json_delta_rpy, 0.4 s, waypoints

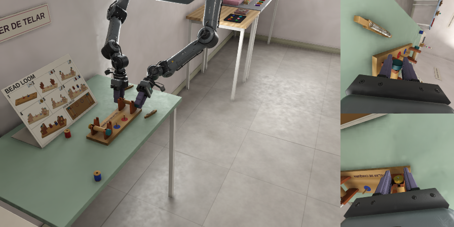R 604 -53 60, 19 0 -98, -98 -2 -19, 36. L 599 66 58, 87 2 -50, 50 1 87, 29. Base. Camera 1778 798 952, -75 -35 -57, -43 90 1

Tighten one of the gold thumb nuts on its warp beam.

{"right": {"position": {"x": -1.8, "y": 0.3, "z": -1.3}, "rotation": {"roll": 0.4, "pitch": -20.2, "yaw": 0.4}}, "left": {"position": {"x": -0.2, "y": 0.0, "z": -0.3}, "rotation": {"roll": 0.2, "pitch": 0.0, "yaw": 0.0}, "grip": 0.21}, "base": {"forward": -0.1, "left": 0.2, "turn_left": 0.0}}
